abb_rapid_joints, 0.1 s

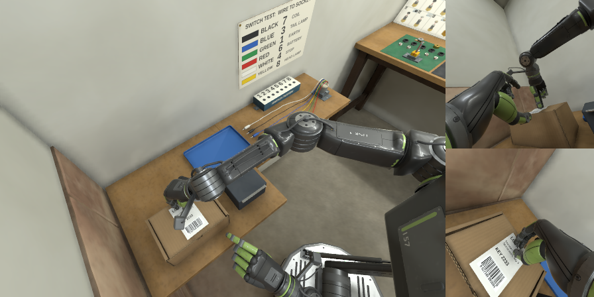R joints 89 9 -88 60 55 -72 69, 656 -36 104, 3 6 -100, 98 -20 2, 7, tips 15 36 124, 23 58 125, 6 57 124, -10 40 66, -22 39 59. L joints 59 40 -102 123 -62 -78 120, 463 28 140, 88 -41 -25, -31 -8 -95, 43, tips 15 -7 124, 15 -86 126, 7 -43 74, -10 -40 66, -21 -39 59. Torso joints 381. Base. Camera 417 166 758, 21 -55 -81, -96 -27 -7
T_ROB_R: MoveAbsJ [88.9,8.8,-87.8,60.2,54.8,-72.4,68.6], vmax, fine, tool0;
T_ROB_R: g_MoveTo 6.7;
T_ROB_R: Set_thumb [14.6,35.6,124.1];
T_ROB_R: Set_index [23.4,58.1,125.1];
T_ROB_R: Set_middle [6.0,56.6,124.4];
T_ROB_R: Set_ring [-9.9,40.1,65.8];
T_ROB_R: Set_little [-21.7,39.1,59.3];
T_ROB_L: MoveAbsJ [59.2,39.6,-101.8,123.1,-62.4,-78.4,120.2], vmax, fine, tool0;
T_ROB_L: g_MoveTo 42.8;
T_ROB_L: Set_thumb [15.1,-6.9,124.4];
T_ROB_L: Set_index [15.3,-86.1,125.7];
T_ROB_L: Set_middle [6.7,-43.3,74.1];
T_ROB_L: Set_ring [-9.8,-40.0,65.9];
T_ROB_L: Set_little [-21.5,-39.2,59.4];
Set_torso [381.0];
Set_base [0.0,0.0,0.0];

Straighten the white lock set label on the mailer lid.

T_ROB_R: MoveAbsJ [89.3,8.3,-87.5,62.5,54.7,-74.5,70.6], vmax, fine, tool0;
T_ROB_R: g_MoveTo 13.7;
T_ROB_R: Set_thumb [15.1,36.3,124.1];
T_ROB_R: Set_index [23.8,57.6,125.4];
T_ROB_R: Set_middle [7.0,66.9,129.1];
T_ROB_R: Set_ring [-10.0,40.2,66.0];
T_ROB_R: Set_little [-21.3,39.1,59.7];
T_ROB_L: MoveAbsJ [59.3,39.7,-101.8,123.1,-62.4,-78.3,120.3], vmax, fine, tool0;
T_ROB_L: Set_thumb [15.1,-7.0,124.4];
T_ROB_L: Set_index [15.5,-86.6,125.5];
T_ROB_L: Set_middle [6.6,-43.2,74.2];
T_ROB_L: Set_ring [-9.8,-40.8,66.0];
T_ROB_L: Set_little [-21.2,-39.2,59.1];
Set_base [0.1,-0.1,0.0];
